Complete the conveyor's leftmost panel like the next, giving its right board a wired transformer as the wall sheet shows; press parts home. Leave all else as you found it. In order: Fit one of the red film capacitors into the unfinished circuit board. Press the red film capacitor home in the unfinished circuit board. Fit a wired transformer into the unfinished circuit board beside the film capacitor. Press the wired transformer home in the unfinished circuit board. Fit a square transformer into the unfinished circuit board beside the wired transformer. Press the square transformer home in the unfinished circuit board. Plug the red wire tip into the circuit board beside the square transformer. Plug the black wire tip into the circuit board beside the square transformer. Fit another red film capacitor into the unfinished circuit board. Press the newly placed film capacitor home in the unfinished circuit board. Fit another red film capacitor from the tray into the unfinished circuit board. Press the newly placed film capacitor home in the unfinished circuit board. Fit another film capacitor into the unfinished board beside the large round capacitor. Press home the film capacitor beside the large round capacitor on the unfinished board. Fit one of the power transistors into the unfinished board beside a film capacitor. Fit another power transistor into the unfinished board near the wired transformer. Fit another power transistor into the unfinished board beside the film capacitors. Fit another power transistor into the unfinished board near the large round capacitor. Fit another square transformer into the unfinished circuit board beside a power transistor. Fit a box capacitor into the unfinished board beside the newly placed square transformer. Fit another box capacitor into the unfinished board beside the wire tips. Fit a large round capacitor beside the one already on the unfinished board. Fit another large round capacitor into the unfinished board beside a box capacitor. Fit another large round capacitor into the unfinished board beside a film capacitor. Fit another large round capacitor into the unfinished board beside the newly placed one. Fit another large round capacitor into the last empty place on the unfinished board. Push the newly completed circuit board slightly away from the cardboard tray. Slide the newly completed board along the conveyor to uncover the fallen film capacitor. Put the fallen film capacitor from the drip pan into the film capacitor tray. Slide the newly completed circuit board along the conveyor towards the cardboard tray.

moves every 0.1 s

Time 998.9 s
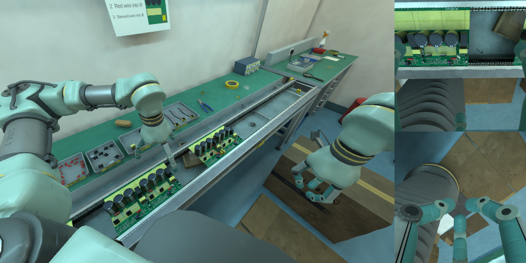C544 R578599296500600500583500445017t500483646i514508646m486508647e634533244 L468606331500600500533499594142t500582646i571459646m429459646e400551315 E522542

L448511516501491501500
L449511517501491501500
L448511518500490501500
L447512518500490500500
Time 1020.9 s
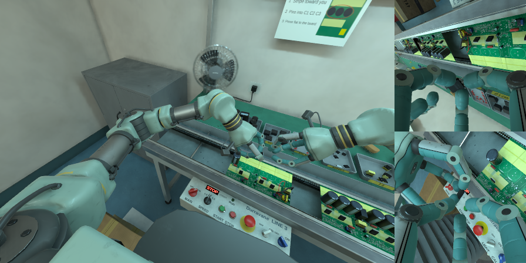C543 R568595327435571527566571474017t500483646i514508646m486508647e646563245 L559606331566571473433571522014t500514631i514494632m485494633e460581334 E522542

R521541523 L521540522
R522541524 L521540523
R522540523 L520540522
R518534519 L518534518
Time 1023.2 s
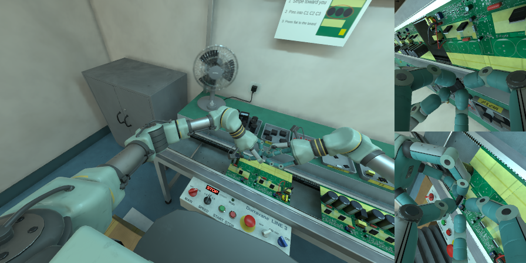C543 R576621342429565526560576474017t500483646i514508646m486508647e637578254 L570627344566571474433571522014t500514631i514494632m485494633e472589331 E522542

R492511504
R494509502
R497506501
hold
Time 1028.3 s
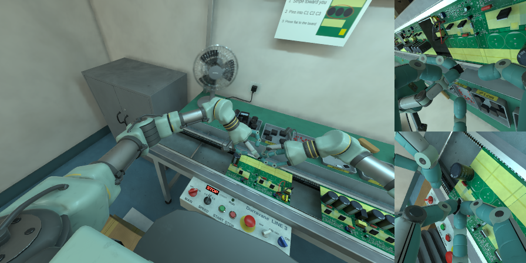C543 R573625344428565526560576474002t500487646i507504645m494504645e635581256 L563620347566570474433571522050t500533634i529483633m472483634e466585333 E522542

R494501501503491493500 L493503499500498500500t500495499i495503499m504503499
R487500502507483487500t500517491 L485504500500496499500
R480499503509477482500 L478505501499495498500
R479500502509475482500 L477504502499495498500i497502500m504502500
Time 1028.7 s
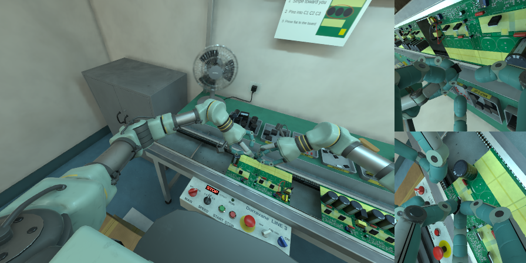C543 R569625344434572519572569490002t500488646i507504645m494504645e632576262 L558620348568570476433572519041t500529633i525486633m475486633e460586332 E522542

R480500502508474483500 L478504501499495498500
R482500502507473484500 L480504501499495498500t500498500m502501500
R481500503506473485500 L480505500499495498500
R480500503505472485500 L479504501498494499500
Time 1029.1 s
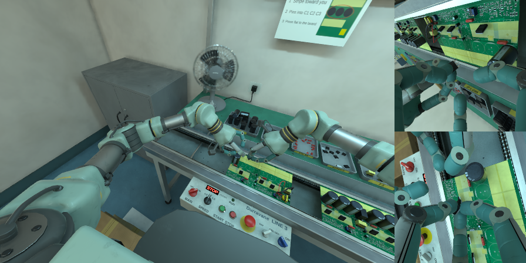C543 R561625345448585504583549527002t500488646i507504645m494504645e625568272 L549622349572567481434574513037t500527633i523487633m477487633e450589330 E522542

R480500502504472486500 L479505500498495499500
R480500502503471487500 L479506500498495498500
R480500501502470489500 L480508499499495498500
R480500501501470490500 L481510498499494498500
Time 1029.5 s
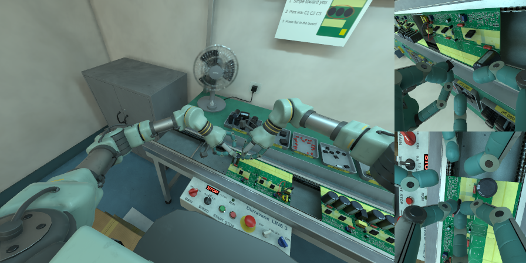C543 R555624346462592492575536555002t500488646i507504645m494504645e613561283 L542623350575565484436576507036t500526633i523487633m477487633e441592327 E522542

R481500500500470490500 L483514496499493498500
R481503500499471491500 L485517495498492497500
R484513499498475493500 L487519494498492497500
R489525498498482495500 L488519494498493498500
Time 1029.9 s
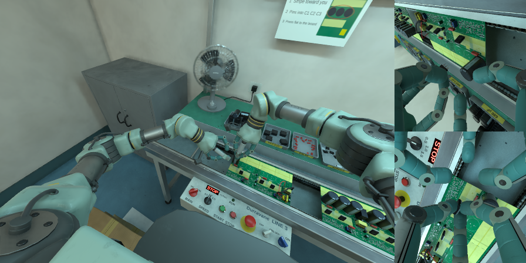C543 R548627347479596479551529581002t500488646i507504645m494504645e597556291 L535629349579561491439579499036t500526633i523487633m477487633e433596322 E522542

R495538496499490497500 L489520494498493498500
R500543495500496499500 L490519493498493498500
R502537495 L492517493498494498500
R502527495 L494512494499496498500
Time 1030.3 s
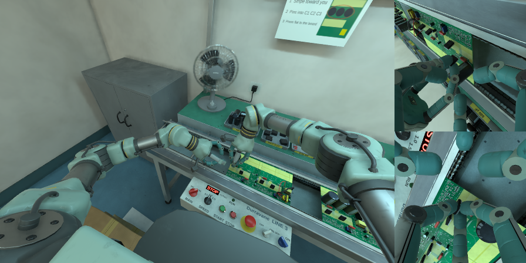C543 R547639347481596478547529583002t500488646i507504645m494504645e590564293 L531635348581559496441581493036t500526633i523487633m477487633e427601317 E522542

R501515496 L497508496
L500504496500499500500
R502502495
hold
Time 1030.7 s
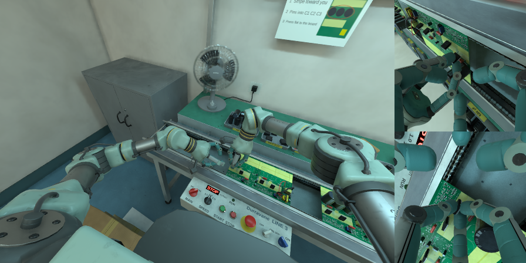C543 R547643347481596478547529584002t500488646i507504645m494504645e589567293 L530636348582557498443581491036t500526633i523487633m477487633e426602315 E522542

hold
R501504495
R500506495500499499500
R500507494
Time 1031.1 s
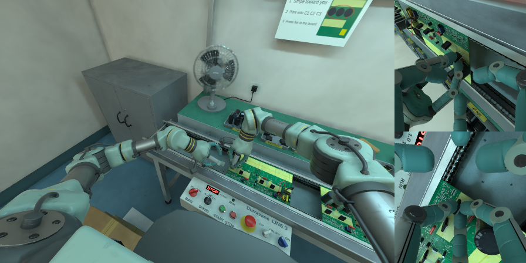C543 R546644347482596478547528584002t500488646i507504645m494504645e589567293 L530636348582557498443581491036t500526633i523487633m477487633e425602315 E522542

hold
R502504495
hold
hold
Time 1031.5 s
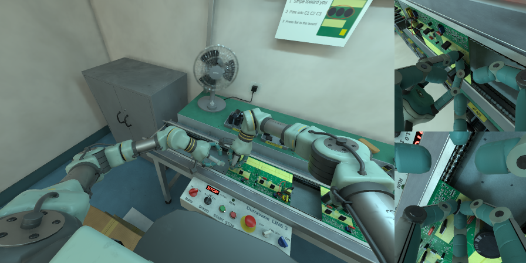C543 R546645347482596478547528584002t500488646i507504645m494504645e588568293 L530636348582557498443581491036t500526633i523487633m477487633e426602315 E522542

R502501494
hold
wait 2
R501502495
hold
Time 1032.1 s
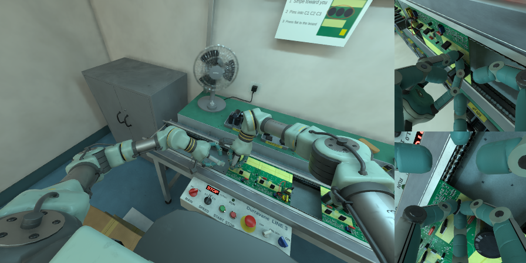C543 R547645347482596478547528584002t500488646i507504645m494504645e588568293 L530636348582557498443581491036t500526633i523487633m477487633e426602315 E522542

hold
R502501494
hold
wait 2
R502502495
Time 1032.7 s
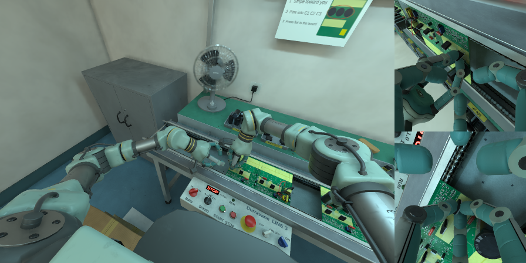C543 R546645347482596478547528584002t500488646i507504645m494504645e588568293 L530636348582557498443581491036t500526633i523487633m477487633e426602315 E522542

hold
hold
hold
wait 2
R501502494
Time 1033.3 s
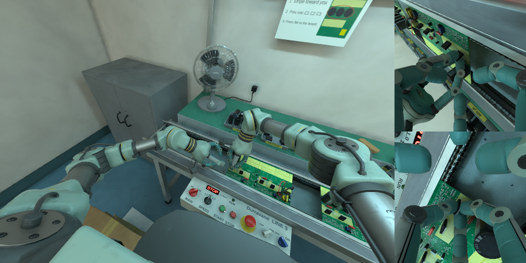C543 R547645347482596478547528584002t500488646i507504645m494504645e588568293 L530636348582557498443581491036t500526633i523487633m477487633e426602315 E522542

hold
R501502494
hold
hold
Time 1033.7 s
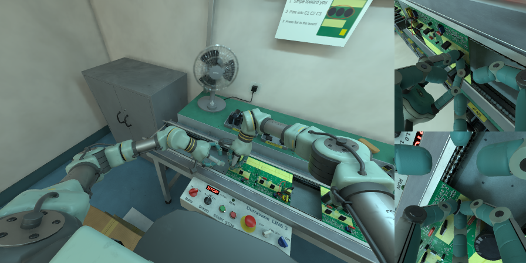C543 R546645347482596478547528584002t500488646i507504645m494504645e588568293 L530636348582557498443581491036t500526633i523487633m477487633e426602315 E522542

R501503494t500523485i491486491m510486491
R501505494t500534474i476480477m525479476
R501506494t500541462i466475460m535475459
R501506494t500537469i462478454m539477452
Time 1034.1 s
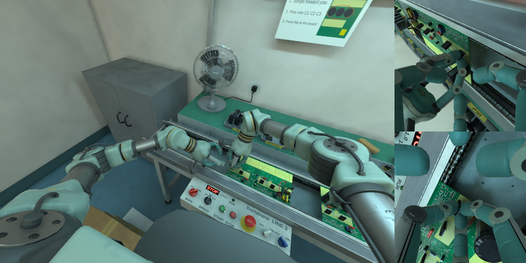C543 R546646347482596478547528584000t500490645i506504644m495504645e588569293 L530636348582557498443581491036t500526633i523487633m477487633e425602315 E522542

R501507494t500536471
R501508494i463477455
R501509494
R501510494m537476454
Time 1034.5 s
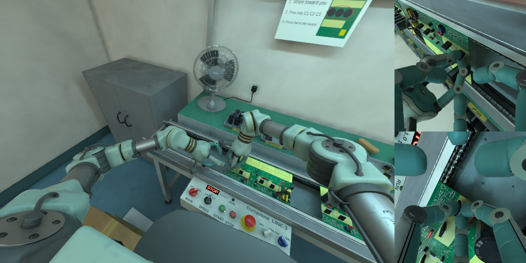C543 R546646347482596478547528584000t500490645i505505644m496505644e587569294 L530636348582557498443581491036t500526633i523487633m477487633e426602316 E522542

R501511494
R501513493
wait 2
R501508494
R501505494t500528480i469481469m531480468
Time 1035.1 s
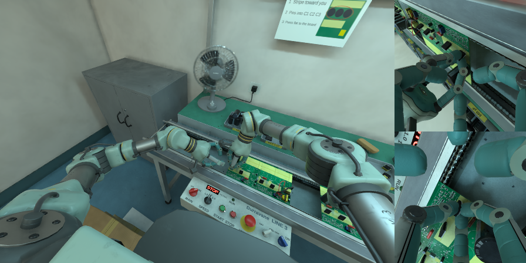C543 R546646348482596478547528584000t500490645i505505644m496505644e587570294 L530636348582557498443581491036t500526633i523487633m477487633e426602316 E522542

R501504494t500510495i488492492m513492492
Rt500499500i501500500m499500500
Rt500498500i501501500m499501500
hold
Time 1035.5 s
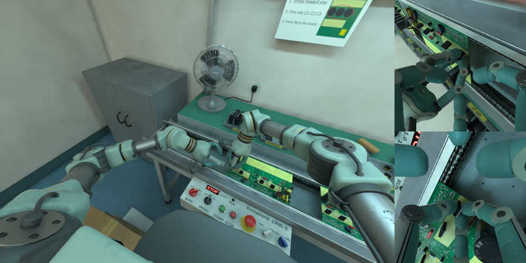C543 R546646347482596478547528584004t500487645i507506645m494506645e587569294 L530636348582557498443581491036t500526633i523487633m477487633e426602316 E522542

hold
hold
R502498495t500502499
R502495495
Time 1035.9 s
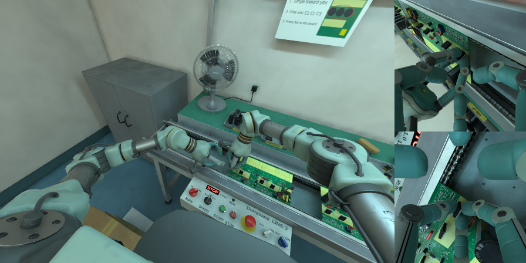C543 R546646347482596478547528584006t500486645i507506645m493506645e588569293 L530636348582557498443581491036t500526633i523487633m477487633e426602315 E522542

R502490495
R502487495
R502483495t500502499
R502481494m501498499
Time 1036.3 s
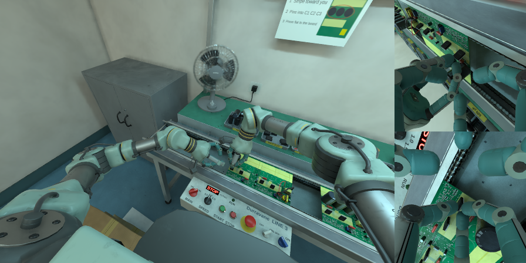C543 R546641347482596478547528584005t500488644i508506645m493507645e589566293 L530636347582557498443581491036t500526633i523487633m477487633e425602315 E522542

R502486494t500502500m502497498
Rt500499501i502501500m497500500
Rt500497502i504501501m495501501
Ri504501502
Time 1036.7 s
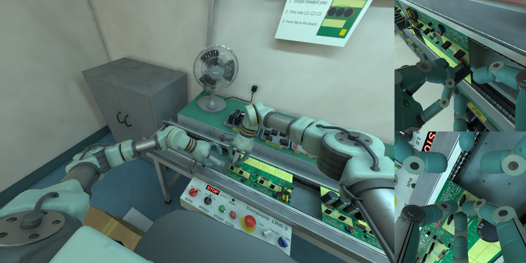C543 R546638347482596478547528584008t500487645i510506645m490506645e591563293 L530636348582557498443581491036t500526633i523487633m477487633e425602315 E522542

Ri504501502m496501502
R502499496 L502497497
R502485496t500499501 L501479496
R502469495500501500500t500495500i504502500m496503500 L500460496501501502500t500505500i504498500m496498500
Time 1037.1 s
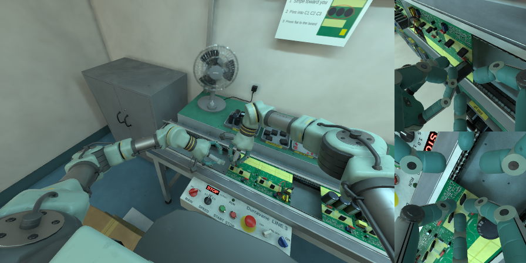C543 R546635347482596478547528584013t500486646i512507646m488507647e591562293 L530632347582557498443581491036t500526633i523487633m477487633e425601316 E522542

R505460491500504499500t500490500i509505500m491505499 L495458494508507505500t500508504i511493508m489493508
R510463487499509497500m492505500 L489469491516513510500t500516512i518489514m482489514
R516472481499516495500 L484482489521518513500t500519513i518490512m482490512
R520481476499521493500 L482487489523521514500t500515509
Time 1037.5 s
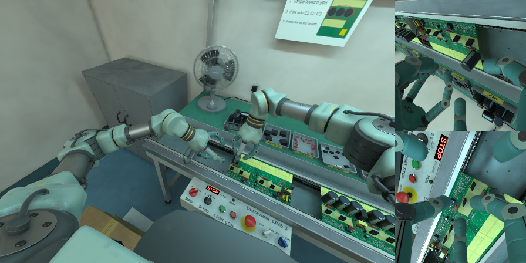C543 R549621343483597480559526576031t500476646i520512646m480512647e598552291 L525621345574567498434573517076t500544645i541476646m459476646e423590321 E522542

R522486473500525492500 L481490489522523514500
R522488473500526492500 L481490489522524514500
R522488473500526493500 L481490489520524514500
R522488473500525493500 L481491489519525514500t500502500
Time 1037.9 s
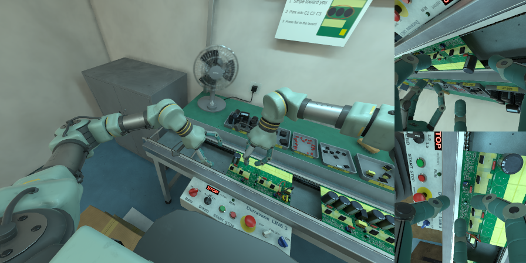C543 R557616333487598485583519553032t500476646i521512646m479512647e612547284 L516617342561579499434551555084t500549646i544475646m457475646e421580324 E522542

R523488473500526494500 L481491489518526514500
R523488473500526494500 L482491489517527514500t500501500
R523488473500526494500 L482490489516527514500
R522487473501526494500 L482490489514528514500
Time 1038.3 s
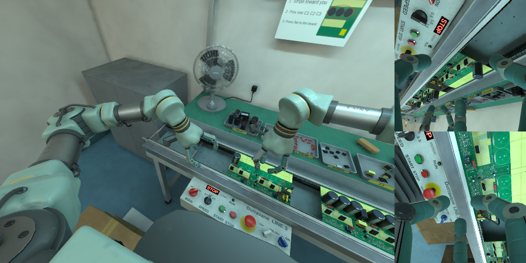C543 R565611324491599489597511523032t500476646i521512646m479512647e623543275 L508613339546589499451526584084t500550646i544475646m457475646e421571326 E522542

R522487473501526495500 L481490490513529514500
R523487473501526495500 L481490490512529515500
R523488473501526495500 L482490490511530515500
R523488474502526495500 L482491490509530514500
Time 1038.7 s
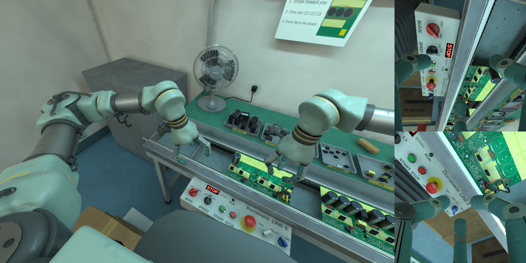C543 R573606315495600494599505490032t500476646i521512646m479512647e631539265 L500609336528596500483505598084t500550646i544475646m457475646e422561328 E522542

R523488474502526496500 L482491490507531514500
R523488474502526496500 L482491490506531514500
R522488473502526497500 L483490490505531515500e479477489
R522488474503525497500e496489501 L483491490504530514500
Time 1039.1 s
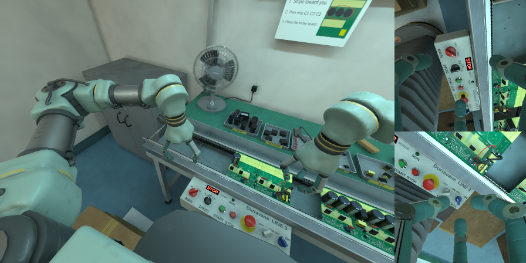C543 R580602305498600498590501457032t500476646i521512646m479512647e639537255 L492606333510599500522498597084t500550646i544475646m457475646e424553329 E522542

R519490479502522498500 L486492491503525512500
R515494484502516498500 L490495493501519509500
R509496491501509499500 L495496496500511506500
hold
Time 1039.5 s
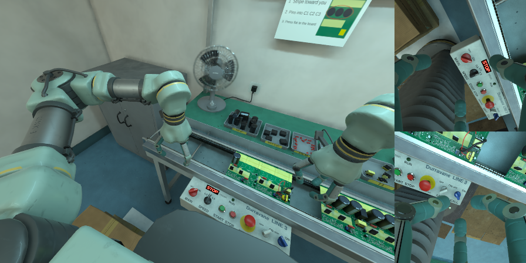C543 R585599300500600501581501441032t500476646i521512646m479512647e643536247 L487603331500600500544500590084t500550646i544475646m457475646e425546330 E522542

hold
R502501500 L503501500500500500500
hold
hold
hold
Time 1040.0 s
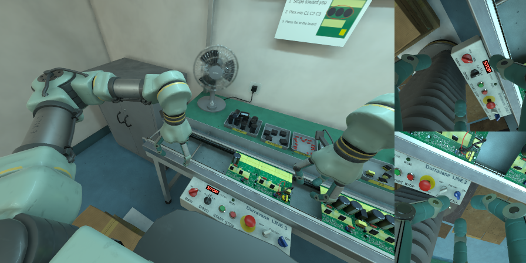C543 R585599300500600501581500441032t500476646i521512646m479512647e643536247 L487603331500600500544500590084t500550646i544475646m457475646e426546330 E522542

R503501500
R504501500 L503501498
hold
hold
L503500499
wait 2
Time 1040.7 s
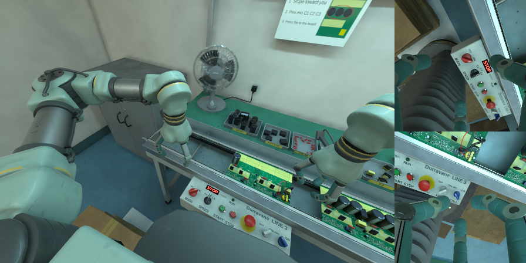C543 R585599300500600501581500441032t500476646i521512646m479512647e643536247 L487603331500600500544500590084t500550646i544475646m456475646e426546330 E522542

Lt500502501i501499501m498499501
Lt500509502i508495502m492495502
Lt500517502i517489502m482489502
Lt500526500i523486500m477486500
Li520488498m480488498
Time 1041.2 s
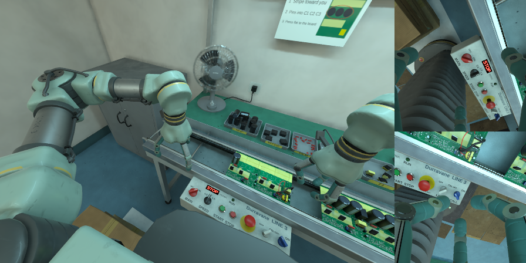C543 R585599300500600501581500441032t500476646i521512646m479512647e643536247 L487603331500600500544500590129t500572648i563464648m437463648e426546330 E522542

Lt500515498
Lt500507499
hold
Li501500500
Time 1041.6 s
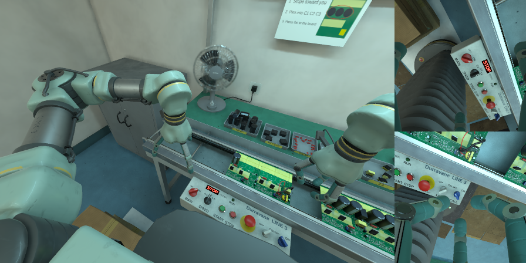C543 R585599300500600501581500441032t500476646i521512646m479512647e643536246 L487603331500600500544500590142t500582647i571459646m429459646e426546330 E522542

Lt500499500i499501500m501501500
Lt500489499i491505500m508505500
R502500500 Lt500488499i489506500m511506500
Lt500489500i490506500m510506500
Lt500492500i490506500m510506500
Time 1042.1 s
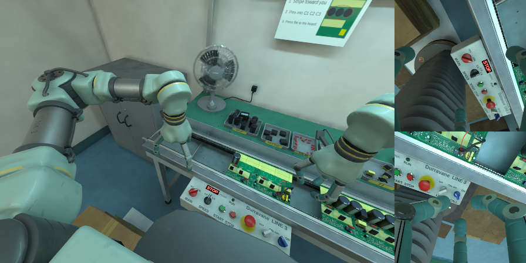C543 R585598300500600501581500441032t500476646i521512646m479512647e643536247 L487603331500600500544500590124t500571646i560465647m440465647e426546330 E522542

Lt500493500i490506500m510506500
Li490506500m510506500
Lt500494500i490506500m510506500
Lt500493500i496502500m508505500
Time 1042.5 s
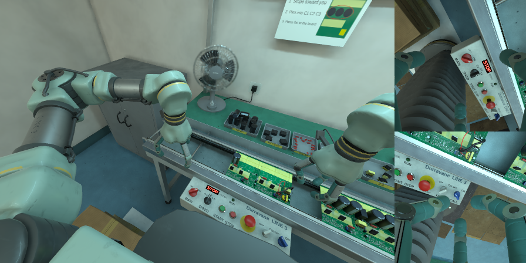C543 R585598300500600501581500441032t500476646i521512646m479512647e643536247 L487603331500600500544500590104t500564647i551471647m449471647e426546330 E522542

Lt500492500i496502500m504502500
Lt500492500i497502500m503502500
Lt500502500i498501500
Lt500499500i492505499m508505499 B500498495
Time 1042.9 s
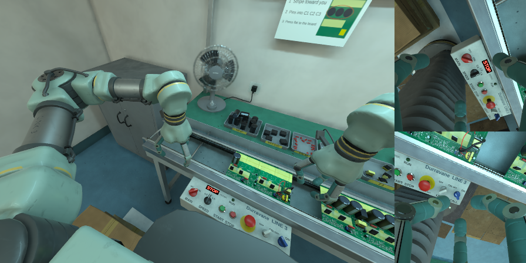C543 R585598300500600501581500441032t500476646i521512646m479512647e643536247 L487603331500600500544500590090t500555647i545474647m455474647e426546330 E522542

Lt500497500i498501500m501500500 B501494485
B501489472
Lt500495500 B501484460
B501479449
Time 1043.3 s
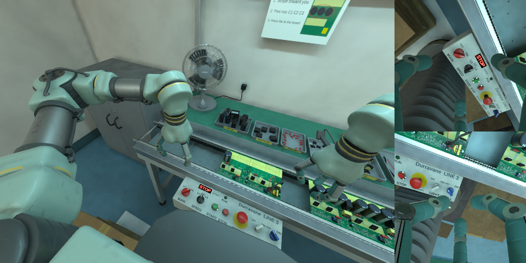C543 R586598300500600500581500441032t500476646i521512646m479512647e646536243 L488603331500600500544500590085t500553647i543475647m457475647e431546331 E522542

B501475440
B501472433
R502500499 B501470427
B501469423
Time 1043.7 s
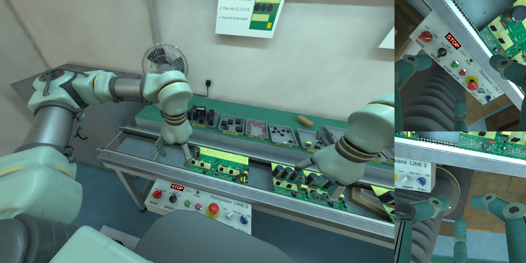C543 R586598300500600501581500441032t500476646i521512646m479512647e644536246 L487603331500600500544500590084t500551647i543475647m457475647e426546330 E522542

B501468420
B501468420
B501468422
B500470426
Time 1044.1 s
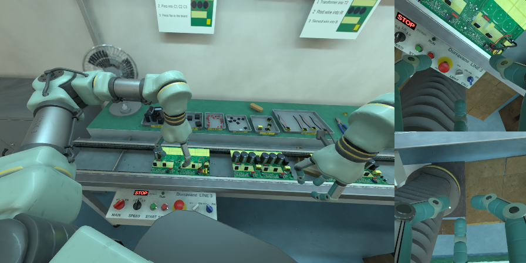C543 R585598300500600501581500441032t500476646i521512646m479512647e646536242 L487603331500600500544500590084t500551647i543475647m457475647e431546331 E522542

B501472431
B501474437
B502474442
Li501500500 B502480455
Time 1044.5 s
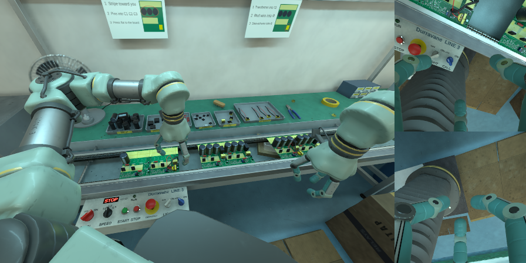C541 R583598306500600502581501441032t500476646i521512646m479512647e638537260 L485603337500600502544498590084t500551647i543475647m457475647e421548339 E522542

B502488470
B501495483
B501500493
B504503491
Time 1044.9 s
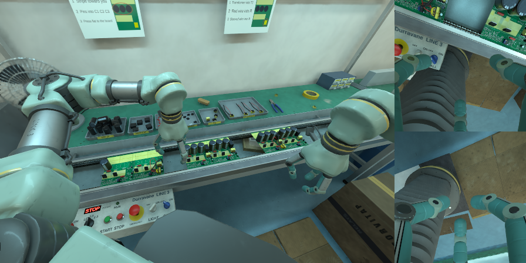C542 R580600306500600500581500441032t500476646i521512646m479512647e634537258 L482605337499600500544500590085t500551647i544475647m457475647e416549333 E522542

B511503480
B520503465
B530503452
B537504441
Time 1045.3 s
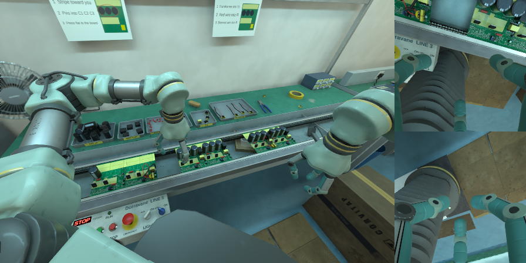C541 R584599308501600501581500441032t500476646i521512646m479512647e640538261 L486604339500600501544499590085t500551647i544475647m457475647e423549339 E522542

B543504434
B546504427
R497498498500500500500 B548503423
R499499498 B548503422
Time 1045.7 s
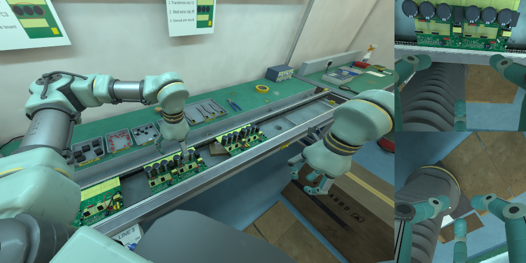C542 R583599306500600500581500441032t500476646i521512646m479512647e638537258 L485604337500600500544500590085t500551647i544475647m457475647e421549335 E522542

B546503424
B543502428
B539500434
B537496440
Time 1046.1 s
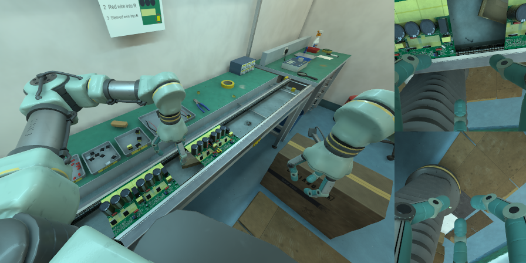C544 R578601300499600498581499441032t500476646i521512646m479512647e631535245 L480606330499600498544502590085t500551647i544475647m457475647e411547321 E522542

B528499456
B518502471
B506504483
hold
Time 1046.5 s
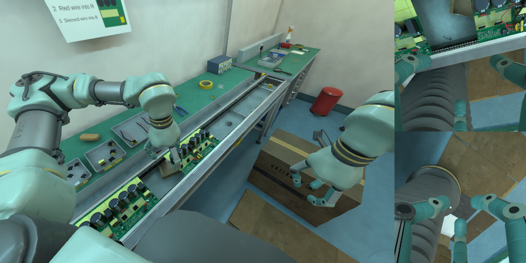C544 R576598295500600501581501441032t500476646i521512646m479512647e630533244 L477603326499600501544499590085t500551647i544475647m457475647e406546321 E522542

hold
hold
hold
hold
